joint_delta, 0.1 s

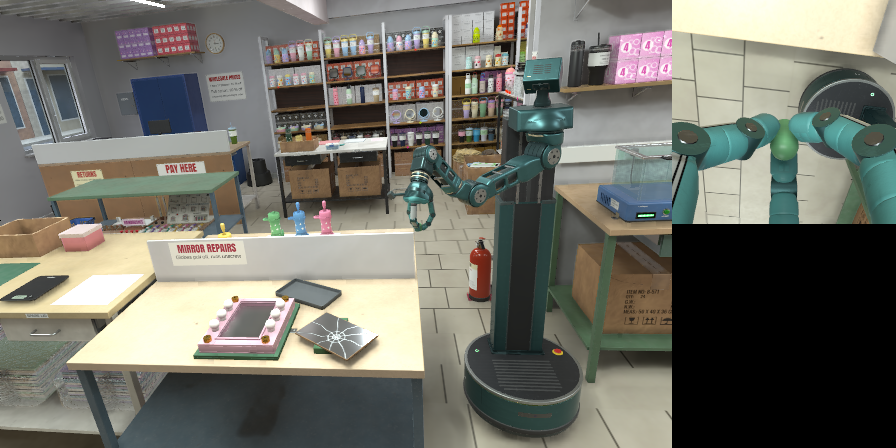R joints 59 69 69 23 -103 156, 421 -484 290, 0 -1 -100, -92 38 -1, 9, tips 0 -12 151, 11 6 151, -12 7 151. Torso joints 656. Base. Camera 1800 -515 827, -92 -17 -35, -15 98 -9

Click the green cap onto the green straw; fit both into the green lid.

R500500501500499500529t498530479i460483466m542475453 B499500501
